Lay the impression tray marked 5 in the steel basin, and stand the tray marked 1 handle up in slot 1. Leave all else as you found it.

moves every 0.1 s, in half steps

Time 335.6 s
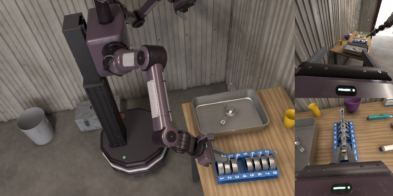C548 R540753387574567504506500400019e478665443 L532713579550507414413509451110e442756649

R498506502
R498506502
R498506502
R498506502
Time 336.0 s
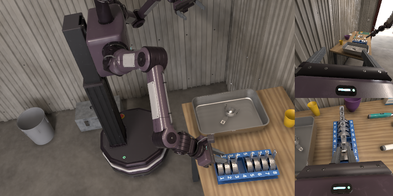C548 R540756387574567504506500400019e479666442 L532713579550507414413509451110e442756649

R498506502
R496508502
R496506502
R498502502
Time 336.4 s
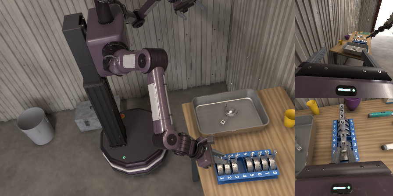C548 R540758387574567504506500400019e479667442 L532713579550507414413509451110e442756649

R498500502
hold
hold
R498498502500500500525
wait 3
